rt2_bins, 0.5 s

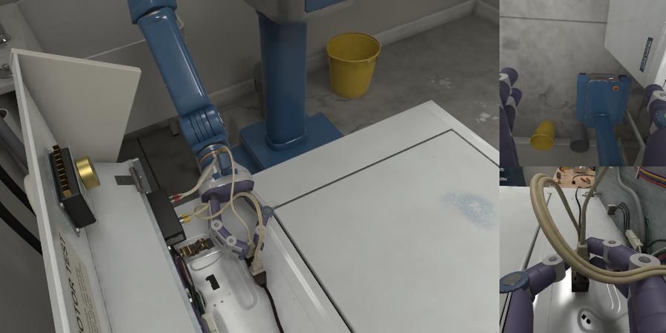R 723 -509 55, 96 -11 -24, -8 -99 10, 10, tips 0 -15 144, 12 10 146, -12 13 146. L 666 225 198, 1 0 -100, 0 -100 0, 126, tips 0 75 145, 12 -74 147, -12 -74 147. Camera 1080 -624 628, -64 24 -73, 43 90 -9

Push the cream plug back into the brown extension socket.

0 129 128 123 127 130 126 255 128 128 128 128 128 128 128 128 128 128 128 128 128 128 128 0 128 128 128 128 128 128 128 128 128
